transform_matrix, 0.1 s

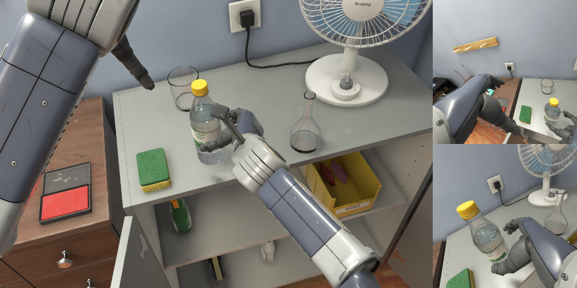R 658 133 896, 60 52 -61, 65 -76 0, 82, tips 15 -2 124, 24 96 126, 6 95 125, -10 41 66, -21 39 60. L 570 274 1177, 32 -18 -93, -79 -59 -15, 96, tips 15 12 123, 21 -106 124, 4 -106 125, -13 -107 122, -28 -104 102. Camera 111 214 1479, 66 -9 -74, -24 -97 -10
right matrix: 0.464 0.651 0.601 0.658 0.395 -0.759 0.517 0.133 0.793 -0.003 -0.610 0.896; gripper: 0.082; thumb: 0.015 -0.002 0.124; index: 0.024 0.096 0.126; middle: 0.006 0.095 0.125; ring: -0.010 0.041 0.066; little: -0.021 0.039 0.060
left matrix: 0.522 -0.791 0.318 0.570 -0.785 -0.592 -0.183 0.274 0.333 -0.154 -0.930 1.177; gripper: 0.096; thumb: 0.015 0.012 0.123; index: 0.021 -0.106 0.124; middle: 0.004 -0.106 0.125; ring: -0.013 -0.107 0.122; little: -0.028 -0.104 0.102

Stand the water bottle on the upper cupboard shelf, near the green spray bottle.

right matrix: 0.458 0.651 0.605 0.675 0.390 -0.759 0.521 0.146 0.799 -0.003 -0.602 0.893; thumb: 0.015 -0.001 0.124; index: 0.023 0.096 0.126; little: -0.021 0.039 0.059
left matrix: 0.522 -0.792 0.318 0.569 -0.785 -0.591 -0.184 0.274 0.333 -0.154 -0.930 1.177
